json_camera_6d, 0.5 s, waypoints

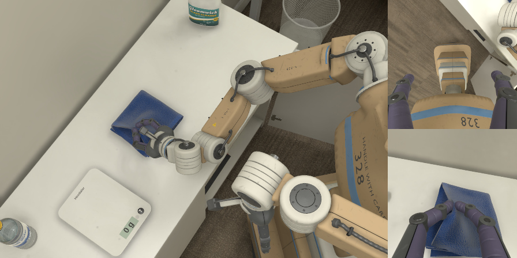R -160 2 1282, -62 -29 73, 55 -83 14, 0, tips 0 -6 147, 0 11 148. L 121 160 885, 10 36 93, -20 -91 37, 126, tips 0 75 146, 0 -74 147. Camera 1996, -3 -37 -93
{"right": {"position": [-0.160, 0.002, 1.282], "rotation": [-0.562, -0.482, -0.672, 0.548, -0.826, 0.135], "gripper": 0.000, "thumb": [0.000, -0.006, 0.147], "index": [0.000, 0.011, 0.148]}, "left": {"position": [0.121, 0.160, 0.885], "rotation": [-0.976, 0.218, 0.020, -0.195, -0.909, 0.368], "gripper": 0.126, "thumb": [0.000, 0.075, 0.146], "index": [0.000, -0.074, 0.147]}}

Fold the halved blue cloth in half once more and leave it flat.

{"right": {"position": [-0.176, 0.026, 1.314], "rotation": [-0.508, -0.561, -0.653, 0.575, -0.786, 0.229], "gripper": 0.000, "thumb": [0.000, 0.029, 0.121], "index": [0.000, -0.039, 0.108]}, "left": {"position": [0.121, 0.160, 0.885], "rotation": [-0.976, 0.218, 0.020, -0.195, -0.909, 0.368], "gripper": 0.126, "thumb": [0.000, 0.075, 0.146], "index": [0.000, -0.074, 0.147]}}
